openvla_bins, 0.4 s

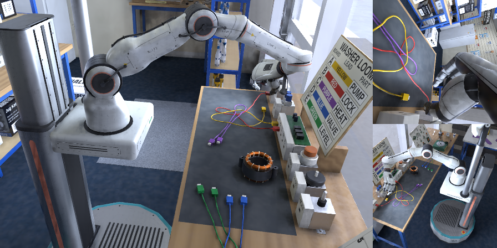R 358 -157 1401, 26 40 88, -85 -34 41, 27, tips 21 33 177, 21 101 178, 9 62 105, -14 57 94, -31 55 85. Base. Camera 1555, 3 -85 -52

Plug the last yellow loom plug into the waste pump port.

126 153 122 123 104 115 51 128 128 128 128 128 128 128 128 128 128 128 128 128 128 128 128 128 128
